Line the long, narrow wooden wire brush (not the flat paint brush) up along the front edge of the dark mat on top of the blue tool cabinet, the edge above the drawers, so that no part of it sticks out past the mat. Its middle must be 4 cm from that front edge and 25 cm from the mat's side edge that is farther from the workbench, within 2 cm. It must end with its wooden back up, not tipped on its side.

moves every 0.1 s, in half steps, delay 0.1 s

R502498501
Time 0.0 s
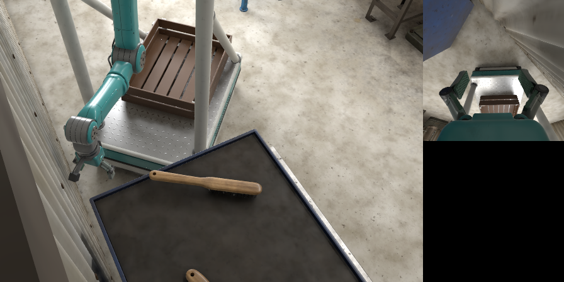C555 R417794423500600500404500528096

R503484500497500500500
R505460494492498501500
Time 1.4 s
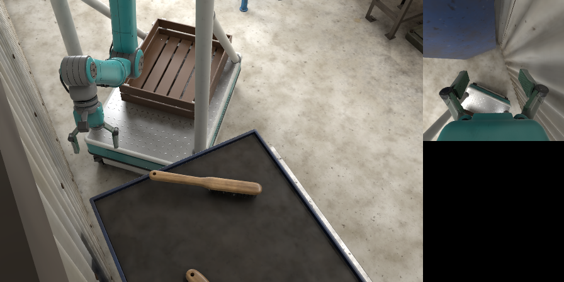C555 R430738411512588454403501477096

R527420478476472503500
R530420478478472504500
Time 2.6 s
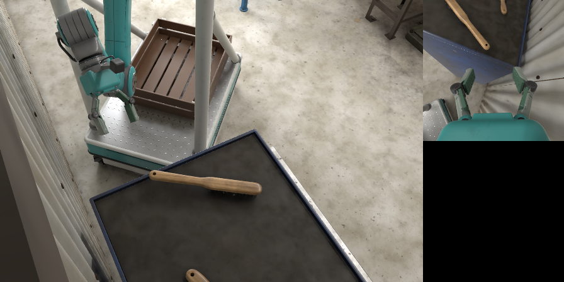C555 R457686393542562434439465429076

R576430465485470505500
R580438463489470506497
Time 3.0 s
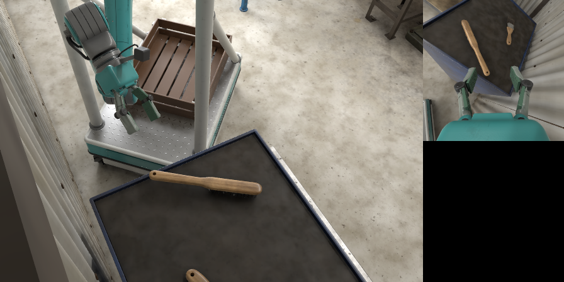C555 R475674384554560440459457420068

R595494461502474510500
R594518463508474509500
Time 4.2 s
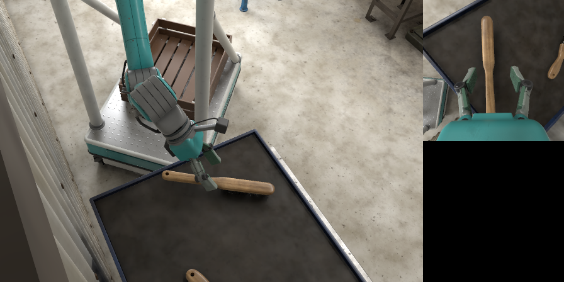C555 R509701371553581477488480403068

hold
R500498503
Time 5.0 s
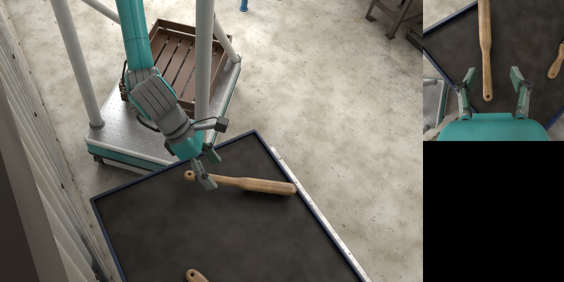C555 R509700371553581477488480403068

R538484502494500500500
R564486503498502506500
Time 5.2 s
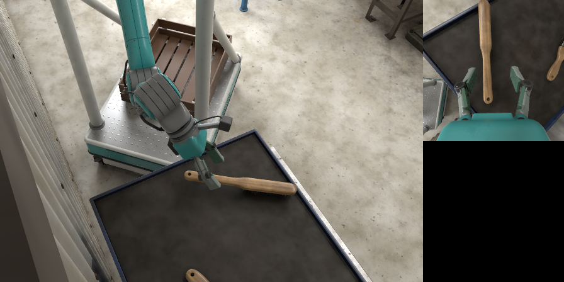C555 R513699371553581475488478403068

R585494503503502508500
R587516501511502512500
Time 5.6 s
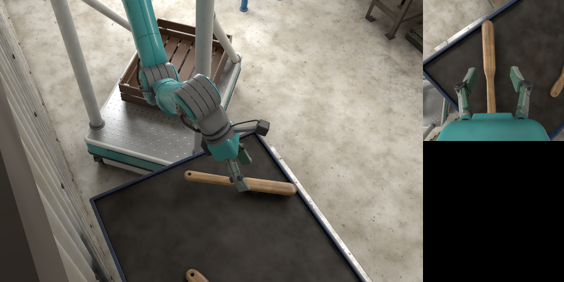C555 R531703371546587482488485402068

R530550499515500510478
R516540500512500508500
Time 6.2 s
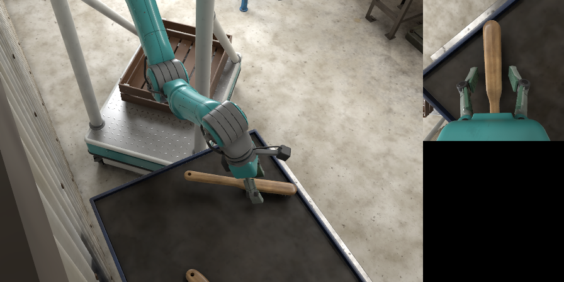C555 R536713370540591491489495401046

R500496503500500500464
hold
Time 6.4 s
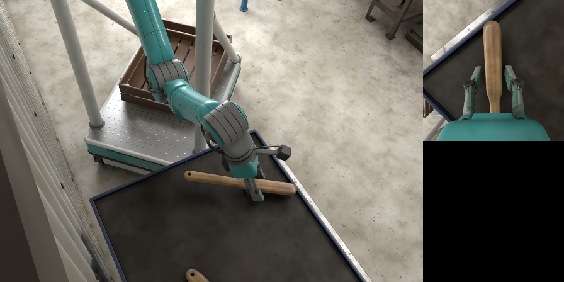C555 R536713370540591491489495401038

hold
hold
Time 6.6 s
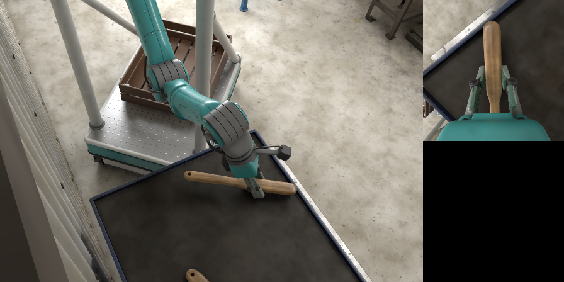C555 R536713370540591491489495401029

R499494502
R500476500497500497500
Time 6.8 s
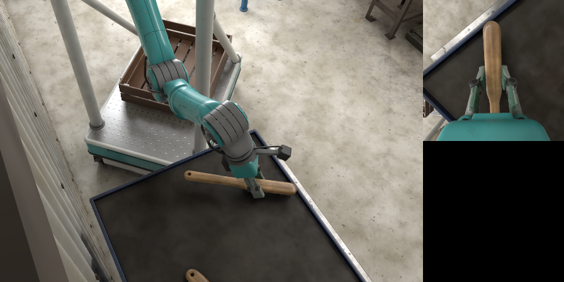C555 R536713370540591491489495401028

R501458498495500496500
R503454497
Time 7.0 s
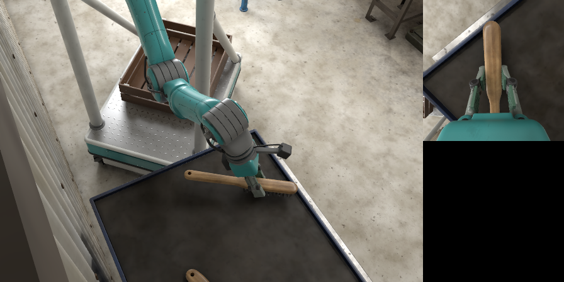C555 R537709370541591489489493401028

R507462495502500501500
R504478498
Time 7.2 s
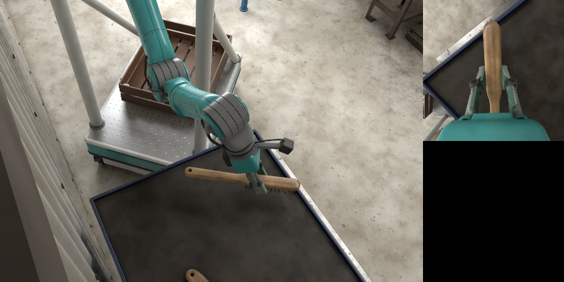C555 R538705369541591490489494401028

R500490500
hold
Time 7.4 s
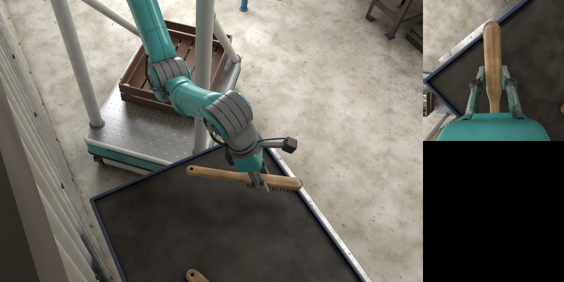C555 R538705368540591490489494401028

hold
R511494491500506500500
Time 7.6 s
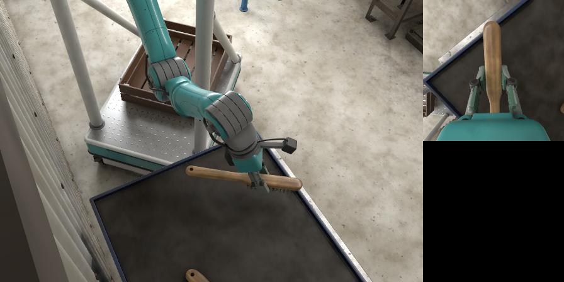C555 R538705368540591490489494401028

R524492479500514500500
R528490474497522500500
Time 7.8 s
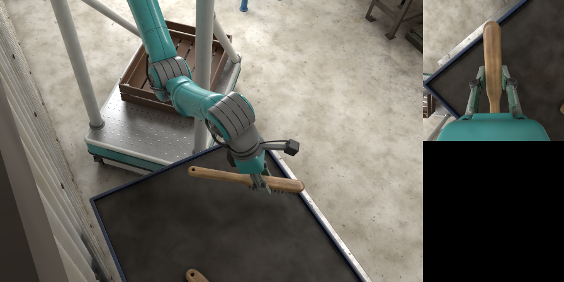C555 R541704366540591489484495401028

R528492474497530500500
R528494474500534500500
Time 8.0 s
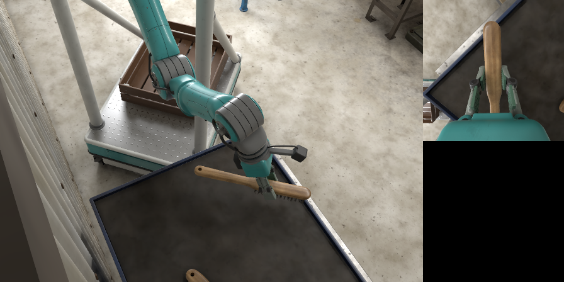C555 R544704363538591484473494404028

R527492476500534500500
R525492474498536499500
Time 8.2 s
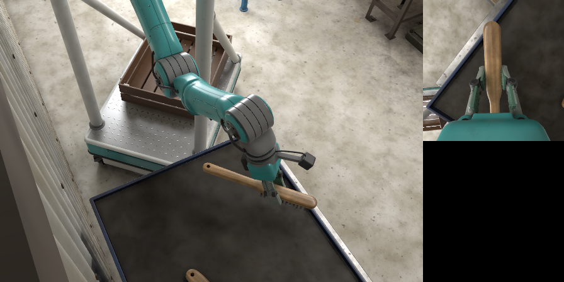C555 R547704359535591480461495408028

R525494474498536499500
R525496474500534500500
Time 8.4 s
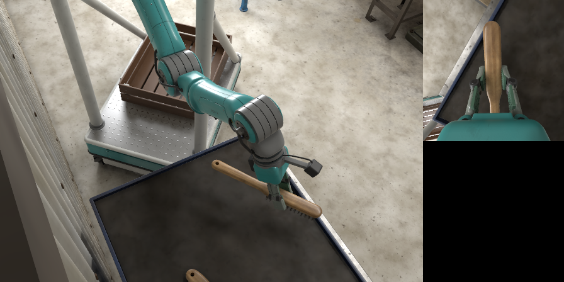C555 R550703356533591475449495414028

R525496474500534500500
R527494476497536500500
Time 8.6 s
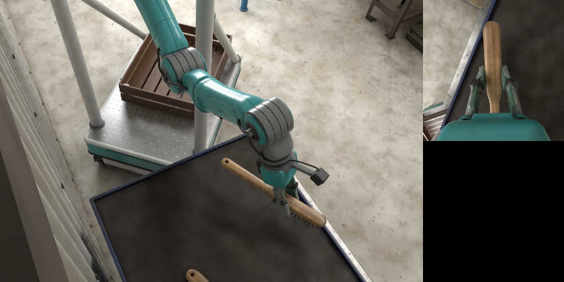C555 R553704353529591472438495421028

R525496477497536500500
R524498476500536500500
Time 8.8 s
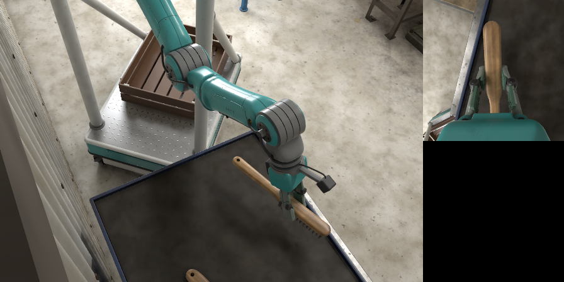C555 R556704350525591467428494431028

R527502476500534500500
R527508476498532499500
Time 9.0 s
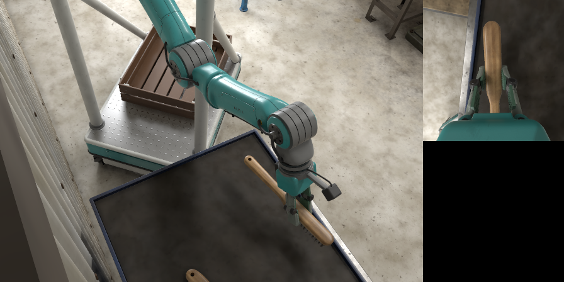C555 R559704347520592465420495440028

R524516476498528499500
R516526485498518499500
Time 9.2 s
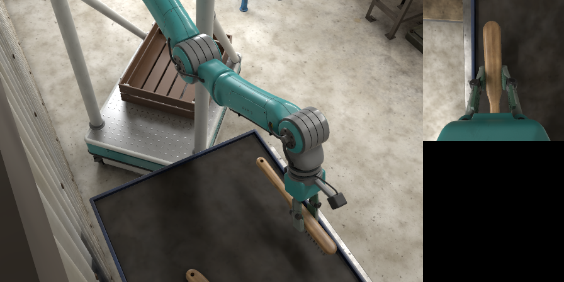C555 R561707344516591463414495450028

R508530497
R502526501499502502500
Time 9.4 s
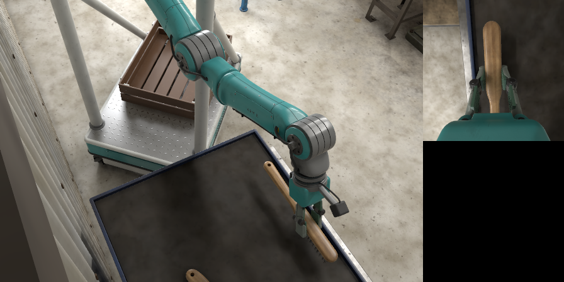C555 R563711343515591462412495452028

R499516502
R499506502500500500500
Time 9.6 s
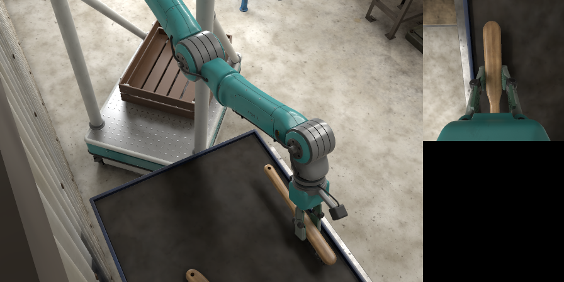C555 R563713343515591462412494453028

hold
hold
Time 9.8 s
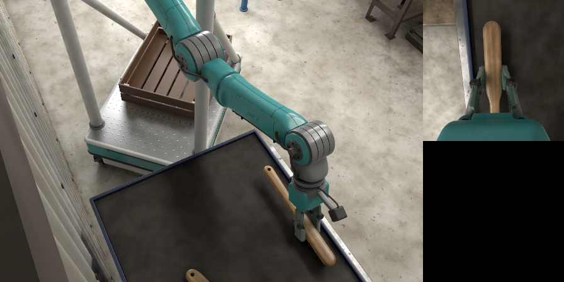C555 R563713343515591462412495452028

hold
hold
hold
R497494503
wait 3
R497496503500500500521
hold
hold
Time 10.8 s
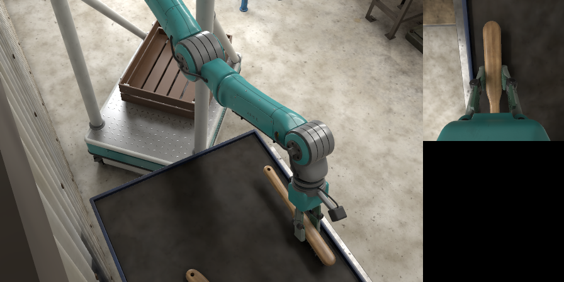C555 R562713343515591462412495452028

hold
hold
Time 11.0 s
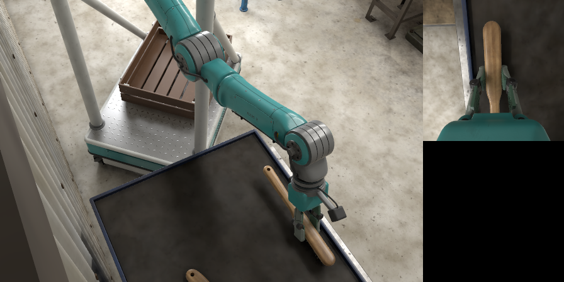C555 R562713343515591462412495452037

hold
R498488506
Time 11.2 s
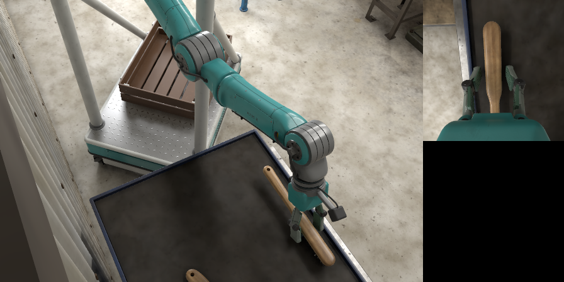C555 R562713343515591462412495452050

R495474512
R494456516500500500535
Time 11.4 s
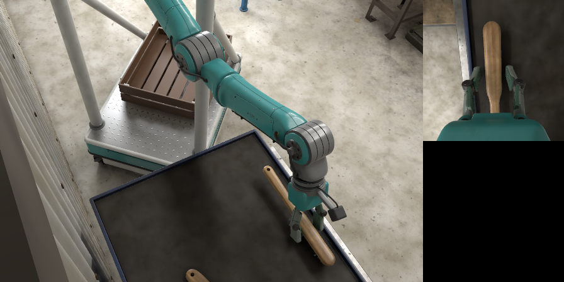C555 R562712343515591462412495452050

R493438520
R491426519
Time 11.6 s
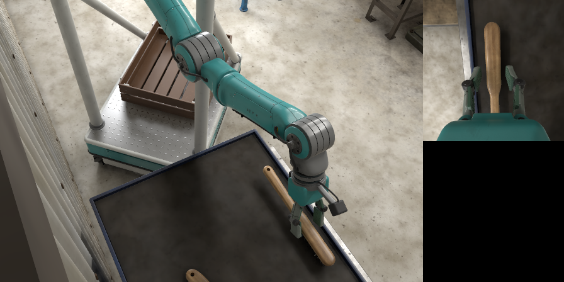C555 R562706345515591462412495452050

R492422515
R496428510
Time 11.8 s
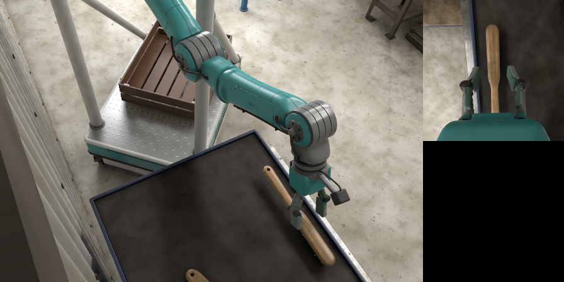C555 R561698347515591462412495452070

R499440507
R499462504
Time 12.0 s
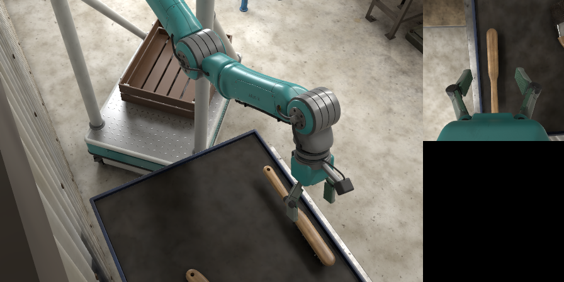C555 R561691348515591462412495452084

R497480503
hold
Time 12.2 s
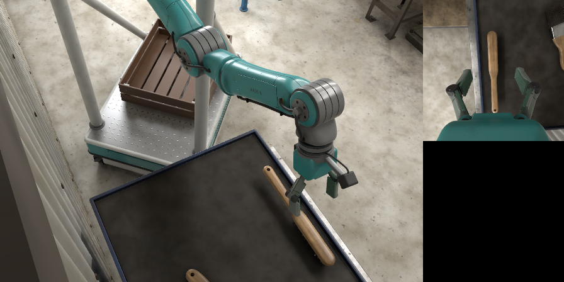C555 R561688348515591462412495452084

hold
hold
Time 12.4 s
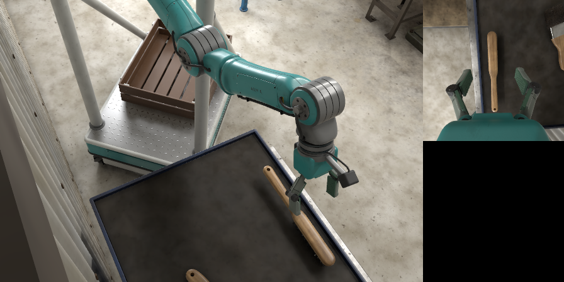C555 R561688348515591462412495452084

hold
hold
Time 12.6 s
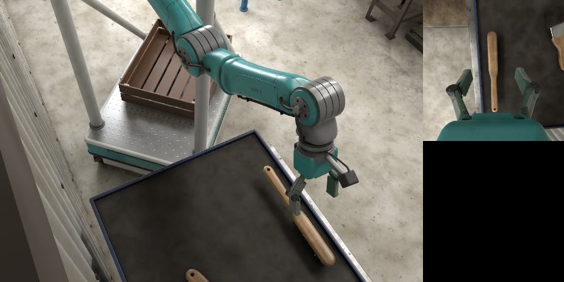C555 R561688348515591462412495452084

hold
hold
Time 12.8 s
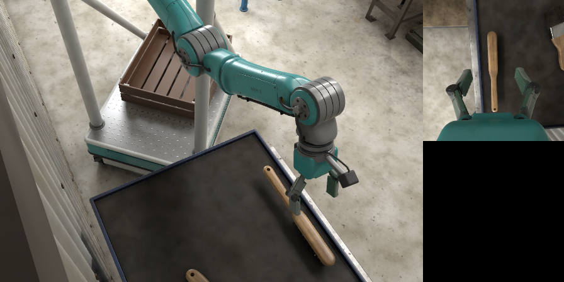C555 R561688348515591462412495452084

hold
hold
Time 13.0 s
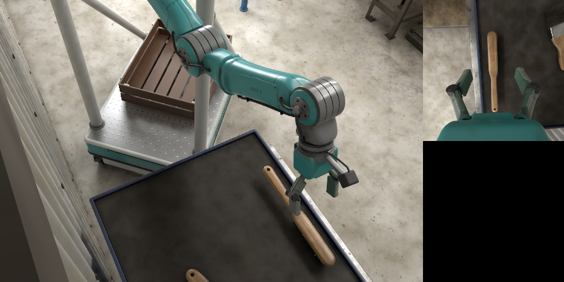C555 R561688348515591462412495452084

done
